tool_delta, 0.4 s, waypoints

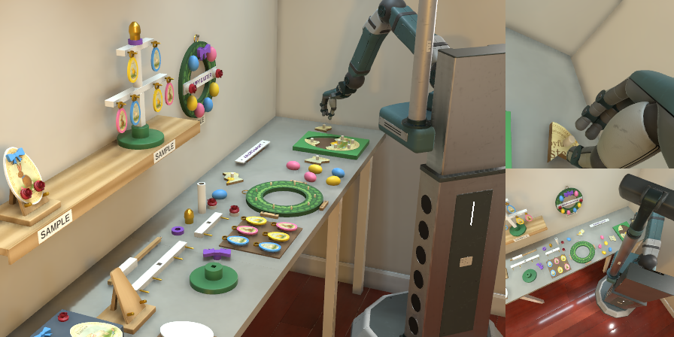R 312 964 2880, -8 98 15, -45 -17 87, 18, tips 16 30 124, 24 64 126, 7 63 125. Base. Camera 1046, 0 39 92, 100 -1 0

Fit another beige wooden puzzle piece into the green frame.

R488532522520499501499t500500500m500500500 B500500500
